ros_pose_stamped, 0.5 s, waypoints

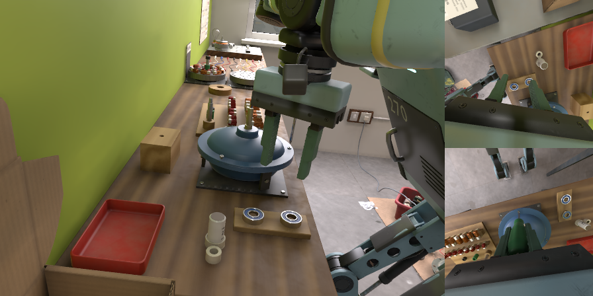R 337 -33 221, -1 0 -100, 3 100 0, 27. L 401 268 183, 1 0 -100, 87 -50 1, 45. Base. Camera 484 689 387, 1 -91 -42, -99 -5 9
right_pose: {position: {x: 0.3374, y: -0.0326, z: 0.2214}, orientation: {x: -0.015, y: -1.000, z: -0.001, w: 0.005}}
right_gripper: {position: 0.0268}
left_pose: {position: {x: 0.4006, y: 0.2679, z: 0.1831}, orientation: {x: 0.866, y: 0.499, z: 0.005, w: 0.006}}
left_gripper: {position: 0.0447}
base: {forward: 0.0000, left: 0.0000, turn_left: 0.000}

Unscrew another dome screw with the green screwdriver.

right_pose: {position: {x: 0.3363, y: -0.0315, z: 0.2393}, orientation: {x: -0.528, y: -0.849, z: -0.002, w: 0.003}}
right_gripper: {position: 0.0000}
left_pose: {position: {x: 0.4007, y: 0.2679, z: 0.1832}, orientation: {x: 0.867, y: 0.498, z: 0.005, w: 0.005}}
base: {forward: -0.0009, left: -0.0004, turn_left: 0.000}
